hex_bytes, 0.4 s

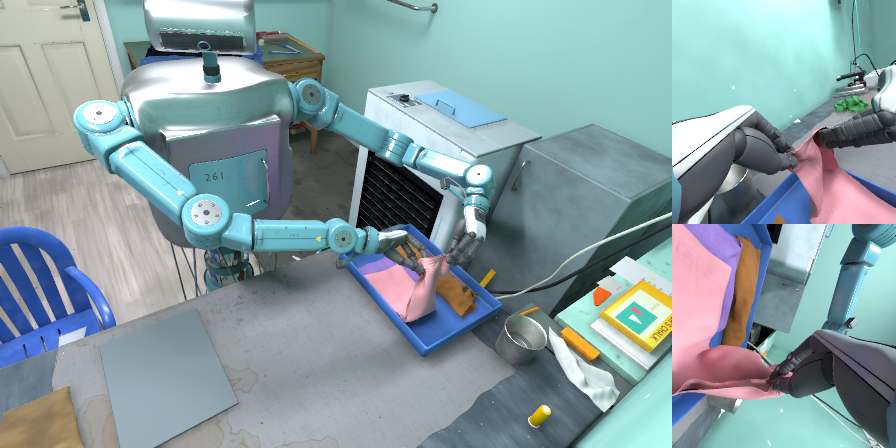R 264 641 637, 78 42 -47, 56 -12 82, 0, tips 13 41 125, 23 48 125, 2 50 127. L 339 628 658, -42 83 -36, -13 34 93, 0, tips 15 -38 125, 21 -50 126, 4 -48 125. Base. Camera 814, 6 64 77, 100 -9 0

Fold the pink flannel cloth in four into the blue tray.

7138497637F180A7F2FFF8008008008008008008008008008987D470C800800800FFF800800800800800800800800800800800800
